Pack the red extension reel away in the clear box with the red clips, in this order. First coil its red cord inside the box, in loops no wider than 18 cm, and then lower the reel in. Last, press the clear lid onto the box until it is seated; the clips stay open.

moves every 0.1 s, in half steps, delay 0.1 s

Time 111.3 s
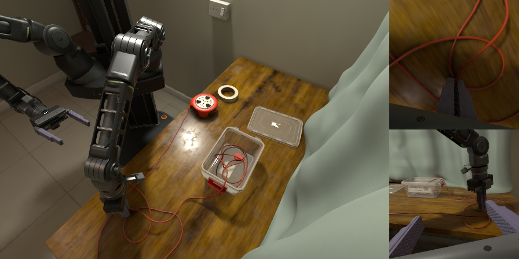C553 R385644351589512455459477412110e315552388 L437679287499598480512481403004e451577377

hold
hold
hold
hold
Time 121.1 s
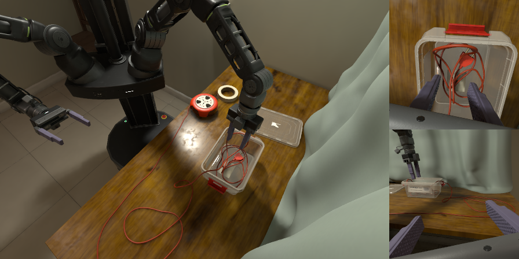C553 R386644352589512455459477412110e315553388 L537652347493599487573496432044e495549414

L438446532502516482500
L431450535503518480500
L433456534505518480500
L459474522502512488500
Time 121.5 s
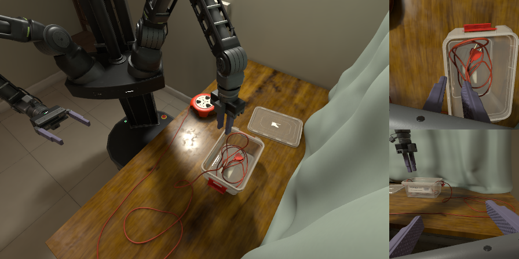C553 R385644352589512456459477412110e315553388 L524640353505599488563487424027e486535426

L487490508
hold
hold
hold
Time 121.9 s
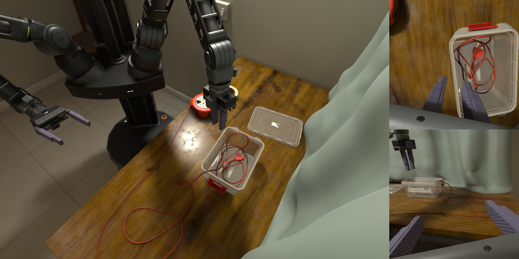C553 R386644352589512455459477412110e315553388 L521638355508599488560486421027e483532432

hold
L497498501
hold
L497498501
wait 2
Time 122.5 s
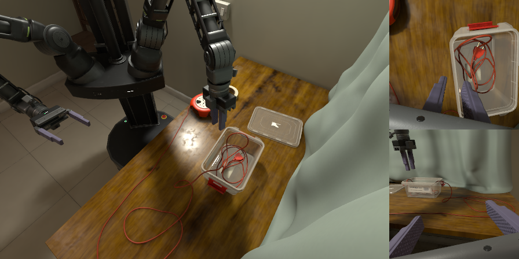C553 R385644352589512455459477412110e315553388 L520638355508599488560486421027e483532432

L487502489503540497500
L474506476507580492500
L470510471508592490500
L470510471507592492500
